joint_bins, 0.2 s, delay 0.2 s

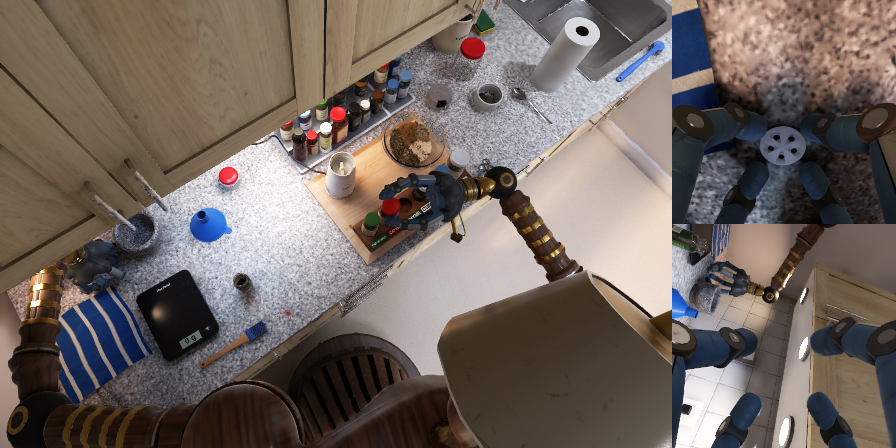R joints 97 44 -101 120 129 -68 -51, 477 -138 330, 0 100 0, 41 0 91, 67, tips 0 -43 179, 43 0 179, 0 43 179, -43 0 179. L joints 80 68 -100 78 70 -76 -121, 594 663 18, 0 0 -100, 55 83 0, 45, tips 0 32 179, 33 0 179, 0 -33 179, -32 0 179. Torso joints 522. Base. Camera 131 127 1333, 32 -12 -94, -25 -97 3

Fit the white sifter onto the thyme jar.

128 128 128 128 128 128 128 88 128 128 128 128 128 128 128 128 128 128 128 128 128 128 128 128 128 128 128 39 128 126 128 126 128 128 128 130 128 130 128 128 128 128 128 128
